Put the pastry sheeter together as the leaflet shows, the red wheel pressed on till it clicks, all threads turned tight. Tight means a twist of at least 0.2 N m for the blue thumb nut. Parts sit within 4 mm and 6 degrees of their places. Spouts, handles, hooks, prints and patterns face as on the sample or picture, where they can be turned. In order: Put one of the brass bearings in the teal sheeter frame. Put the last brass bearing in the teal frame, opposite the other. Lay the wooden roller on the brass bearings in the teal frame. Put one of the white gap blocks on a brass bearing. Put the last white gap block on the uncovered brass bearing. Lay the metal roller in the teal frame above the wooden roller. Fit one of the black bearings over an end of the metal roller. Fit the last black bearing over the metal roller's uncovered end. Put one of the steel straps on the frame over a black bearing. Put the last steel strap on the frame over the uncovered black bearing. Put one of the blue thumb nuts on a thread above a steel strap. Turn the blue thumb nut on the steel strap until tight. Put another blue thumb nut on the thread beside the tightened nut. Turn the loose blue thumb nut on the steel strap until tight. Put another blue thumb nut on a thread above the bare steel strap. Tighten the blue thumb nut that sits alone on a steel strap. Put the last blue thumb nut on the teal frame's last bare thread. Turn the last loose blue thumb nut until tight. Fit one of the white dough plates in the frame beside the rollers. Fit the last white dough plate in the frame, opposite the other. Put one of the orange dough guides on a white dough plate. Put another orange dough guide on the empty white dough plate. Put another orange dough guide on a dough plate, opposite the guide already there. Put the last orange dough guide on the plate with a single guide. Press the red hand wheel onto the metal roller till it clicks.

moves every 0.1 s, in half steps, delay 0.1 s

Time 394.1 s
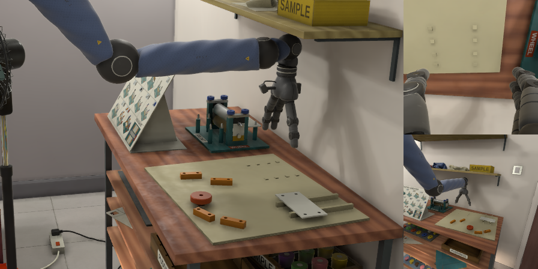C518 R568650727499600499470500595152t500408677i515590678m485591678e445589682

R508506392
R506508392
R506508392500498500500
R504508394
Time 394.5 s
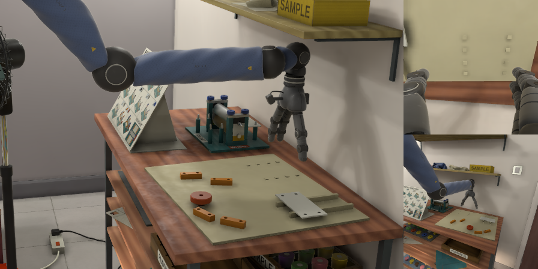C518 R570652704499600499469500595152t500408677i515590678m485591678e444592672

R504508392500498498500
R502508392
R502508392
R500510391498498500500
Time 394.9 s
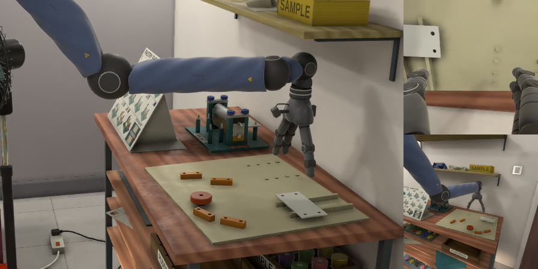C518 R572655680500600500467500595152t500408677i515590678m485591678e443595663

R500510391
R499510395
R498514405500498500500
R497516417e504498460
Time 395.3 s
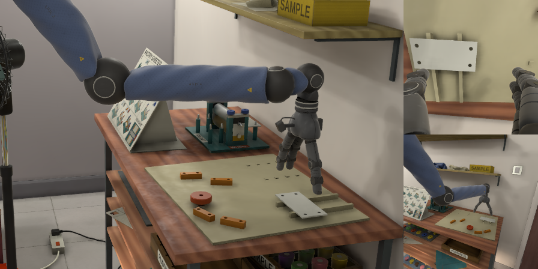C518 R572658657500600500466500594152t500408677i515590678m485591678e443595653

R497512439e504498468
R496510461e507494475
R496504479e508492483
Re509492491
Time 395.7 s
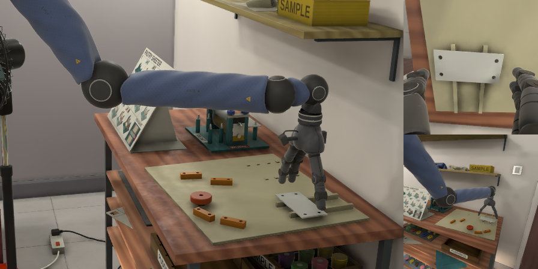C518 R572662644499600500466500594152t500408677i515590678m485591678e442596647

hold
hold
hold
R498496500
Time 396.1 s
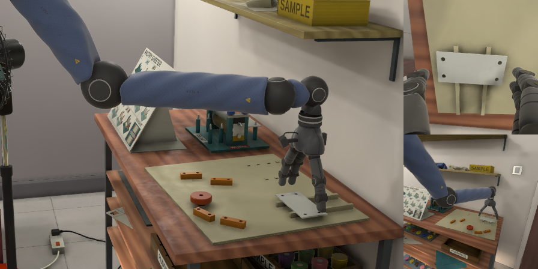C518 R572662643499600500466500594152t500408677i515590678m485591678e442596647

hold
R500496502
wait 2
R496496500
hold
R496502500
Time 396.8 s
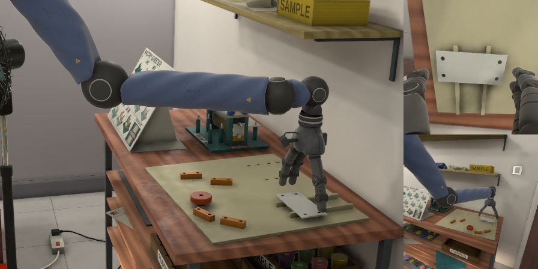C518 R572662643499600500466500594152t500408677i515590678m485591678e442596647

R496512500
R496518500
R498520498
R498520498
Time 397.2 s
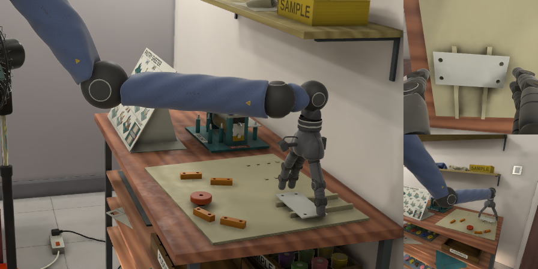C518 R572666643499600500466500594152t500408677i515590678m485591678e442596646

R496518500
R496512500
R498504500
hold
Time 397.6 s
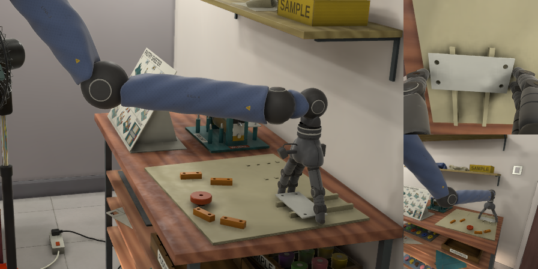C518 R572670643499600500466500594152t500408677i515590678m485591678e442596645

hold
Rt500505500i500495500m500494500
hold
Rt500504500
Ri500496500m500496500
Ri500499500m500499500
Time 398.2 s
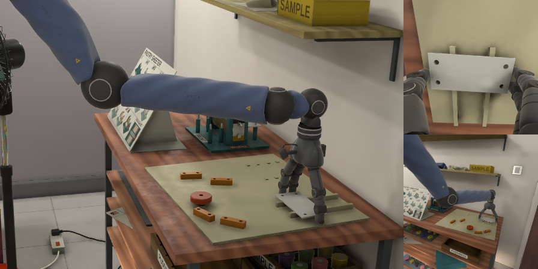C518 R572670643499600500466500594151t500412677i515586678m485586678e442596645

Rt500505502i500497501m500496501
Rt500510503i500495502m500494502
Rt500511504i500493503m500493503
Rt500511503i500491503m500491503
Ri500491502
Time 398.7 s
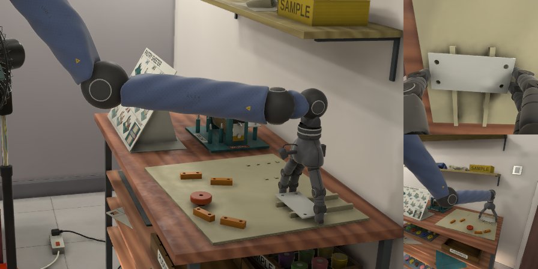C518 R572670643499600500466500594148t500414677i515585679m485584678e442596645

Rm500491502
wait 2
R496484500
R496472502500502498500
R488466515500510498500
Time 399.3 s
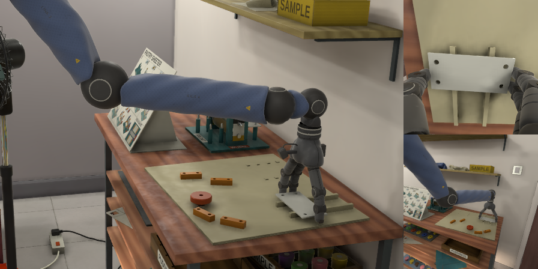C518 R572669643499600500466500594148t500414677i515584678m485584678e442596645

R479468530500518500500
R469468545500528500500
R466468553500536500500
R462472556502538502500
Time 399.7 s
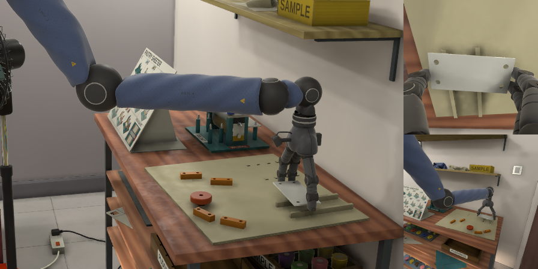C518 R569663648500600500478500598148t500414677i515584678m485583678e438599650

R462474554502538502500
R464480554500538500500
R464484554500536500500
R464488556500536500500
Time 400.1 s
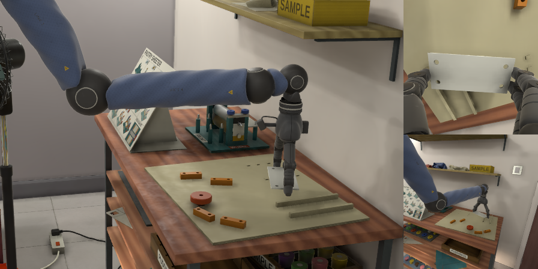C518 R561658660500600500507500600148t500414677i515584678m485584678e430604655

R463492558500538502500
R466492557500538502500
R466492557500538500500
R466496557500538500500
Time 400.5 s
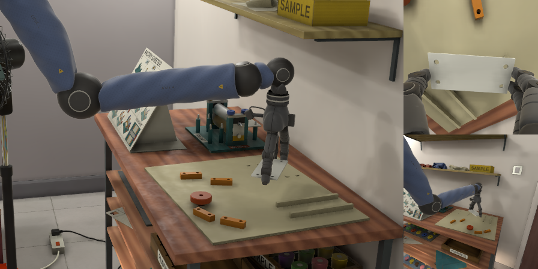C518 R554657673500600500535500594148t500414677i515584678m485584678e425607659

R470494557500536500500
R472494557502536500500
R472494557502538500500
R469494559500538500500
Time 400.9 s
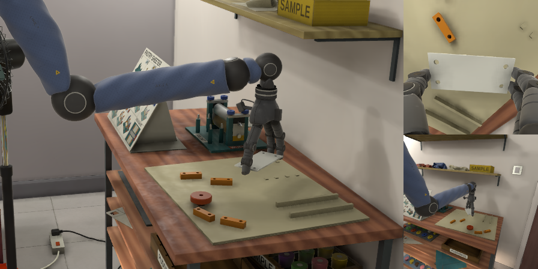C518 R548656685500600500559500581148t500414677i515584678m485584678e420609661

R471494559500538500500
R472494557500536500500
R472492557500538500500
R472492557502538500500
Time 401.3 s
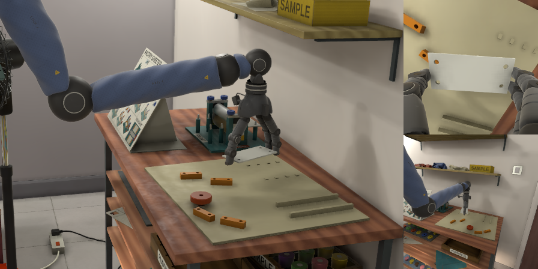C518 R542656698500600500580500560148t500414677i515584678m485584678e418610662

R474492557502538500500
R472492557502536500500
R472490555502536500500
R470490555502538500500
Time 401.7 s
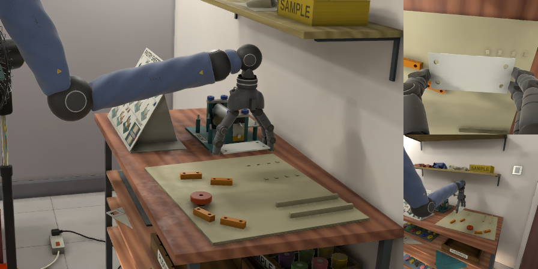C518 R537655710500600500593500536148t500414677i515584678m485584678e417610664

R470490555502538500500
R470490555502538500500
R470488555502536500500
R468488555502536498500
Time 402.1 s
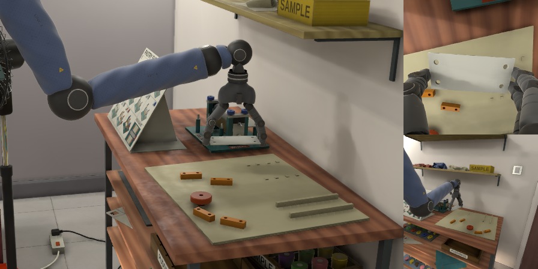C518 R531653722500600501600500507148t500414677i515584678m485584678e417610666

R468488555502538498500
R468488553502538500500
R468488553502536500500
R468488555502536500500
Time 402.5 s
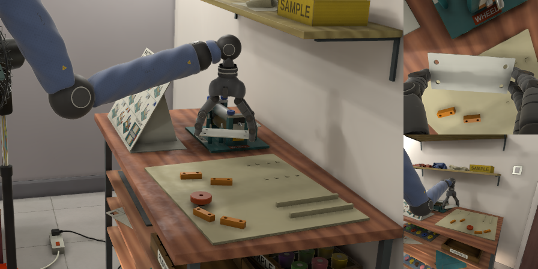C518 R524652734501600502598499479148t500414677i515584678m485584678e418610667

R468488557504538500500e516490522
R468486557504538500500e516490522
R466488555502538500500e511492525
R463488558502536502500e507492529
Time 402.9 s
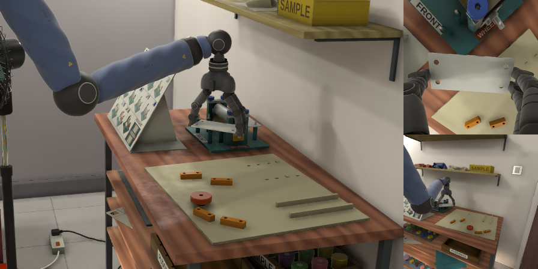C518 R518650746502600503588499453148t500414677i515584678m485584678e421608669

R465488561504536502500e508490533
R465490563504538500500e508490535
R463490562502538500500
R462490568502538502500
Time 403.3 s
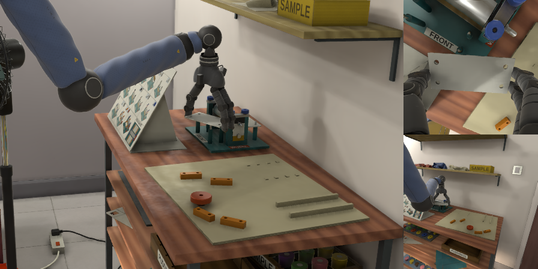C518 R511649759502600504571501430148t500414677i515584678m485584678e423606674

R466494573502536502500
R475498580502534504500
R489504579500532504500
R513510566498528502500
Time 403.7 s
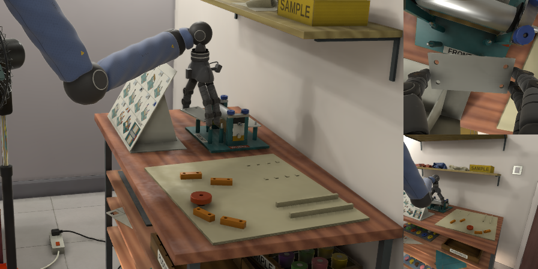C518 R504648775502600504550502413148t500414677i515584678m485584678e425603684

R529516547498520502500
R535514528498512502500
R529510515498508500500
R515504506
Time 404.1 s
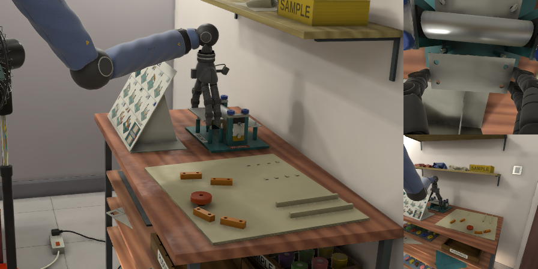C518 R509652787499600501535501406148t500414677i515584678m485584678e426597700

hold
hold
R498494498
hold
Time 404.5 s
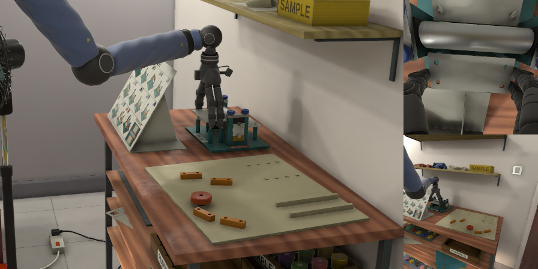C518 R512653788500600501533501406148t500414677i515584678m485584678e426596703

hold
R500498498
R505502494
R503504494
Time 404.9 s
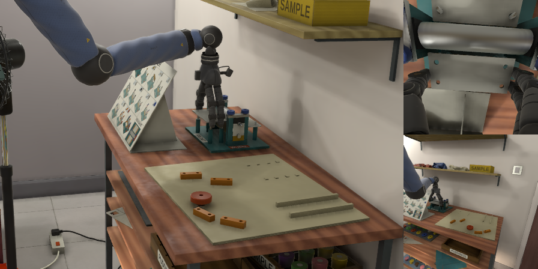C518 R512654787500600501533501406148t500414677i515584678m485584678e426596703

R498506498
R498508500502500498500
R498510500
R496510498
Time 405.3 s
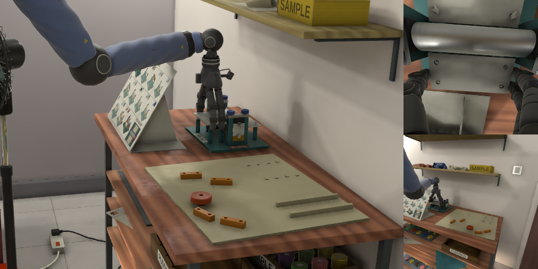C518 R513656787500600502533502406148t500414677i515584678m485584678e424596705

R498510498
R498510498
R498508500
hold
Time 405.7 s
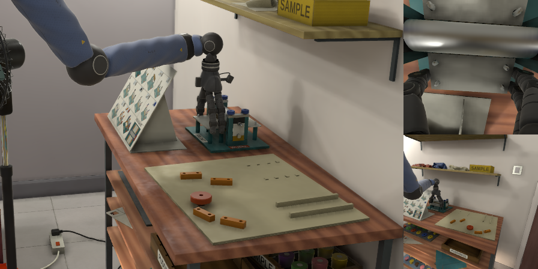C518 R513659787500600502533502406148t500414677i515584678m485584678e422597706

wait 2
R498496498500500500500t500507502i500493502m500494502
Rt500502501i500498501m500498501
Rt500499500i500501500m500501500
R498496500t500498500i500502500m500502500
Rt500497500i500503500m500503500
Rt500497500i500504500m500504500
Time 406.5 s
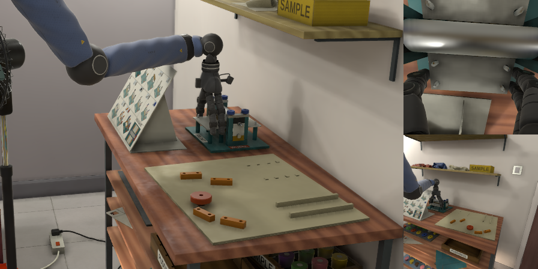C518 R513660787500600502533502406152t500411677i515586678m485586678e421597707

hold
Ri500502500m500502500
Ri500501500m500501500
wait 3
R498488498
R498482498t500504500i500495500m500496500
R498476500t500512500i500488500m500488500
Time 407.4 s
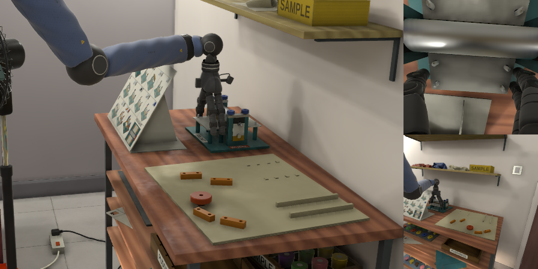C518 R513659787500600502533502406152t500408677i515590678m485590678e421597706

R496474500t500512500i500488500m500488500
R494474495500502500500t500510500i500489500m500489500
R495476491t500498501i500499501m500499501
R494474485502504500500t500503501i500497501m500497501
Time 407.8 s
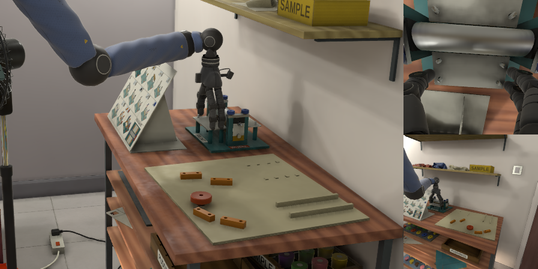C518 R513655787501600502533501406134t500421677i515577678m485577678e424596703

R492470477504506500500t500498499i500497499m500497499
R496470467504506498500t500509499i500490499m500490499
R500470460504506498500t500510499i500490499m500490499
R508478449504506498500t500511500i500488500m500488500
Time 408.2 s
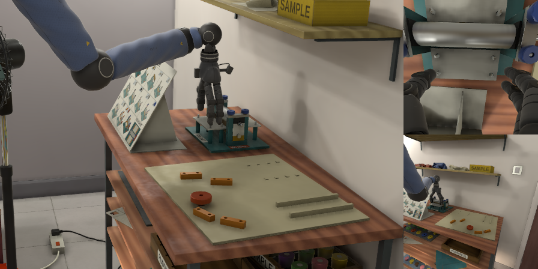C518 R512650782501600504529503404128t500422677i515572678m485572678e427598695

R514482443502506500500t500507499i500488500m500488500
R519492440502506500500t500506500i500487500m500488500e496512467
R523494440t500506500i500488500m500488500e493512473
R519502440500504500500t500508500i500488500m500488500e495508475
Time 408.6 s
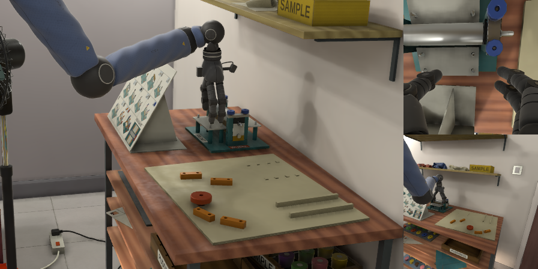C518 R515646771503600506525505403101t500434677i515558678m485558678e428601685

R521502440t500509500i500488500m500488500
R521508440498504498500t500510500i500488500m500488500
R519510440498504498500t500509500i500488500m500488500
R515512439498504498500t500509500i500488500m500488500
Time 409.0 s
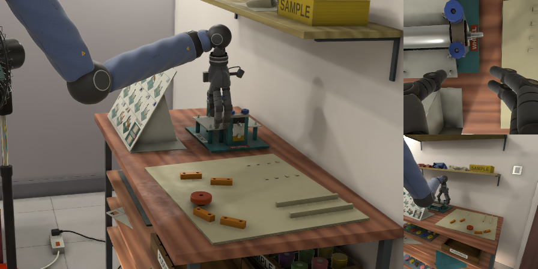C518 R520648758503600506523505403077t500444677i515543678m485544678e427603678

R513514437498504500500t500512500i500488500m500488500
R507514438498504500500t500512500i500489500m500488500
R501514438498504498500t500512500i500495500m500495500
R497514439498504498500t500512500i500496500m500495500
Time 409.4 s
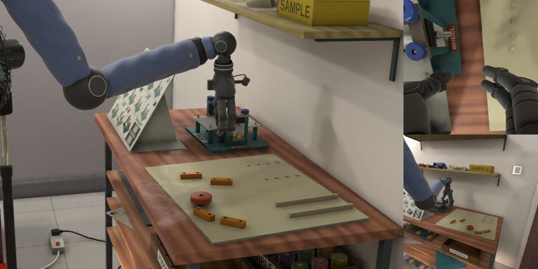C518 R523652745503600505520505402050t500457677i515529678m485530678e426605671

R497514437498506500500t500512500m500498500
R495512437498506502500t500502499i500497499m500497499
R495510435496506502500t500504499i500494499m500494499
R497506435498504502500t500502500i500499500m500499500
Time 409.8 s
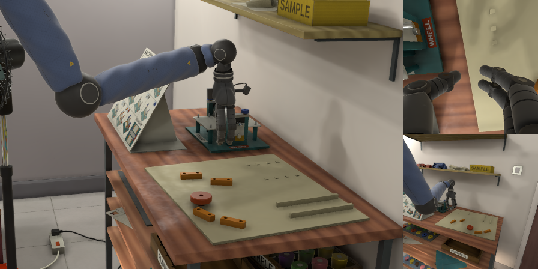C518 R523655731504600504516504401033t500470677i515525678m485525678e422608662

R497506435498504502500t500506499i500498500m500498500
R495506435498506502500t500502501i500503501m500503501
R497504435498506502500t500501500i500501500m500501500
R497502435498506502500t500500501i500502501m500502501e487506472
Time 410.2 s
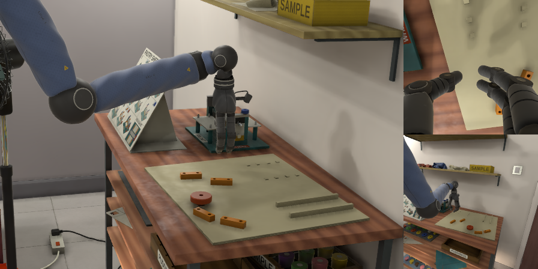C518 R523658717503600503512502401028t500473676i515523678m485523678e420609653

R497502437498506502500t500501500i500501500m500501500e483508474
R493504435
R493502435498504500500
R493504435498506500500
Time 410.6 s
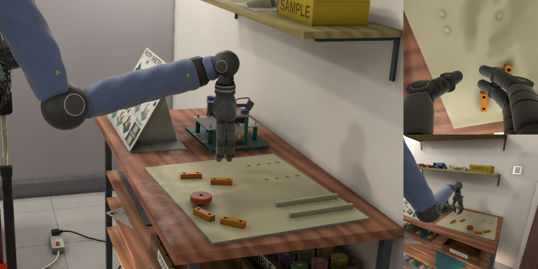C518 R522659704502600502509502400029t500473677i515525678m485525678e417611645

R493504439498506500500
R492506445498506500500
R493506451498506500500
R492508459
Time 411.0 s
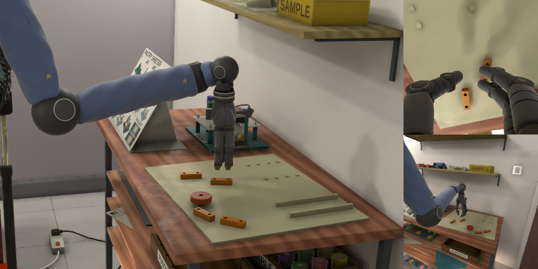C518 R521660690502600501504501400029t500473677i515525678m485525678e413612638

R494506465500504502500
R495504475
R496502481498502502500
hold
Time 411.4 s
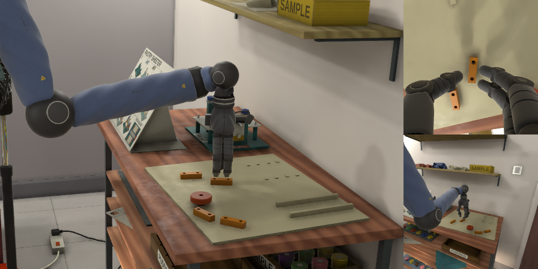C518 R520663683501600501501501400029t500473677i515525678m485525678e410613635

R496496496
hold
hold
R502506502
